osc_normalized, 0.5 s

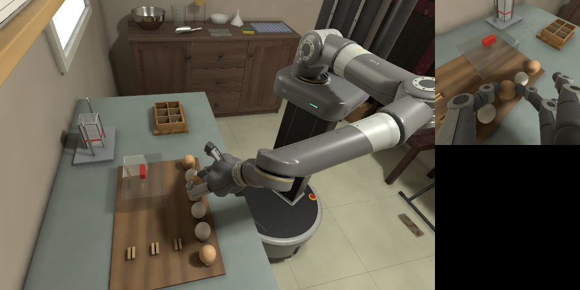R 628 19 102, 15 -72 -68, -97 -23 3, 28, tips 0 -27 176, 30 99 175, 0 25 178, -30 106 172. Base. Camera 940 376 676, -54 -50 -67, -73 68 7

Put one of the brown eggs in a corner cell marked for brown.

[-0.014, -0.375, 0.212, -0.001, 0.000, -0.090, 0.83, 0.000, 0.010, -0.006, 0.000, -0.006, 0.003, 0.000, -0.020, -0.011, 0.000, -0.007, 0.000, 0.000, 0.000, 0.000]
